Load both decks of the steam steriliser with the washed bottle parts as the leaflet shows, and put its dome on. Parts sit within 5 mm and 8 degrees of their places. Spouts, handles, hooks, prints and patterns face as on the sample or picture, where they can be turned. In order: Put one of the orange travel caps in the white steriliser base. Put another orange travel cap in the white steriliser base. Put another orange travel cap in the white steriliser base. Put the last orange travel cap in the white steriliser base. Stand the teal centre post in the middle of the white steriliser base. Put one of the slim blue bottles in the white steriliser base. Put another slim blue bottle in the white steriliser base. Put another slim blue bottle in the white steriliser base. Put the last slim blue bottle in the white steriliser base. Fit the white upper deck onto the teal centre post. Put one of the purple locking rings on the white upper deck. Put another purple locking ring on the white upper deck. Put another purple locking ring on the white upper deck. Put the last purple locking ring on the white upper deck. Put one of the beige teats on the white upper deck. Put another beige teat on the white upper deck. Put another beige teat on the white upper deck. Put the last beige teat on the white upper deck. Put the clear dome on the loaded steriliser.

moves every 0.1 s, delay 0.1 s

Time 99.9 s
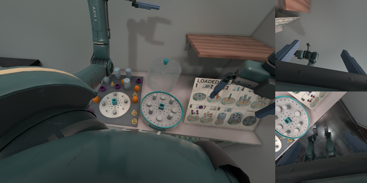C549 R577561290500600500580500440110e619518229 L521497356598517489516402490110e459561342 E536549

L503548512513493526500e465485501
L496550515511493526500e465486499
L489550515509494525500e467486497
L483550516508495524500e468487495
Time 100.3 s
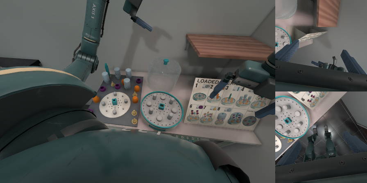C549 R577561290500600500580500440110e618518229 L521518361584554506554419477110e443555342 E536549

L479548516506495522500e471488494
L475547516505495522500e472488493
L471544514504495521500e474489492
L467542512502496520500e475489491
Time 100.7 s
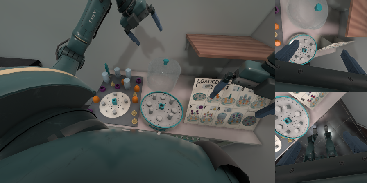C549 R577561290500600500580500440110e619518229 L511539369560578518579444476110e430549340 E536549

L465540511501496518500e476489490
L464537509500496517500e476489489
L465533506500497516500e481493490
L465530505499497515500e482493490
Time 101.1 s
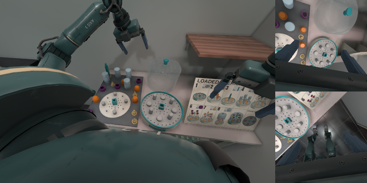C549 R577561290500600500580500440110e619518229 L496556373536591522593468481110e419545335 E536549

L466528503498497513500e484493490
L468524502498498512500e486494491
L471521500498498510500e487495491
L474518499498498509500e489497492
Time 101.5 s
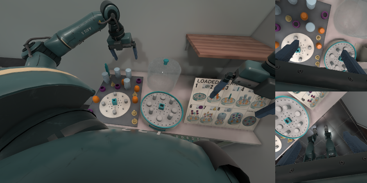C549 R577561290500600500580500440110e619518229 L482568374517596520598486485110e411542331 E536549

L477515498498498508500e490495493
L480513499499498507500
L484510499499499505500
L487508498499499504500
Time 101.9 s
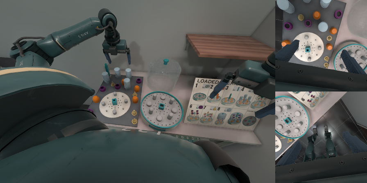C549 R577561290500600500580500440110e619518229 L472574374505598519599497488110e407540328 E536549

L491504499499499503500
L496502500
L499501500
hold
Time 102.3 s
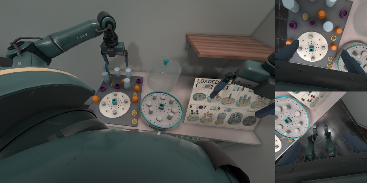C549 R577561290500600500580500440110e619518229 L469576373502598517599500489110e405540326 E536549

hold
R501500499 L501501499500500500460
R504500497 L504506497500501500460
R509500494 L508512494499503500460
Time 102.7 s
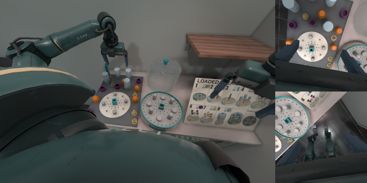C549 R577561289500600500580500440110e619518229 L469576373502598517599500489104e405540326 E536549

R516500488 L513519489498508500460
R523500483 L516524486498512500500
R528500479 L516525485497515501500
R530500478 L514523487497517501500
